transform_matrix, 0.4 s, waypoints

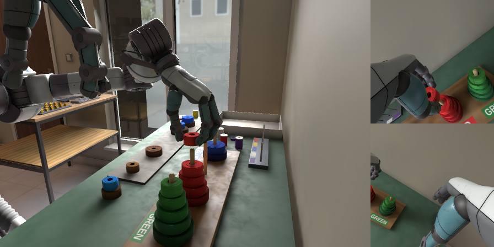R 785 -230 1214, 0 0 -100, 100 0 0, 119, tips 21 -14 152, 30 130 154, 6 130 155. L 882 53 1047, 0 0 -100, -99 10 0, 36, tips 21 -28 153, 30 -83 154, 6 -86 155. Base. Camera 1054 -468 1246, -32 90 -29, 94 33 -1
right matrix: 0.001 1.000 -0.001 0.785 1.000 -0.001 0.000 -0.230 0.000 -0.001 -1.000 1.214; gripper: 0.119; thumb: 0.021 -0.014 0.152; index: 0.030 0.130 0.154; middle: 0.006 0.130 0.155
left matrix: -0.105 -0.995 0.002 0.882 -0.995 0.105 0.003 0.053 -0.003 -0.001 -1.000 1.047; gripper: 0.036; thumb: 0.021 -0.028 0.153; index: 0.030 -0.083 0.154; middle: 0.006 -0.086 0.155
base: 0.000 0.000 0.000

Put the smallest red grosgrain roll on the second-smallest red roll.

right matrix: 0.001 1.000 -0.001 0.784 1.000 -0.001 0.000 -0.230 0.000 -0.001 -1.000 1.215
left matrix: -0.105 -0.995 0.002 0.882 -0.995 0.105 0.003 0.053 -0.003 -0.002 -1.000 1.027; gripper: 0.021; thumb: 0.022 -0.041 0.151; index: 0.030 -0.076 0.152; middle: 0.006 -0.079 0.152
